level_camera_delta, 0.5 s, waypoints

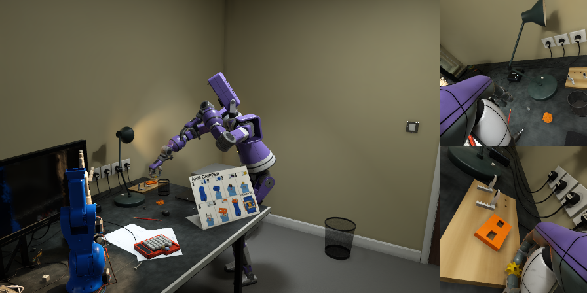R -478 877 2607, -1 100 -1, -80 -2 -60, 9, tips 18 30 107, 18 63 109, 7 44 66, -10 41 60. L -179 486 2227, 0 100 0, 95 0 31, 96, tips 15 12 123, 21 -106 124, 4 -106 125, -13 -107 122. Base. Camera 908, 0 23 97, 100 -1 0

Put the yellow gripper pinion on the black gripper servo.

R568310491499520500491t500502499i501496498m500500500r500500500 L500500500 B500500500
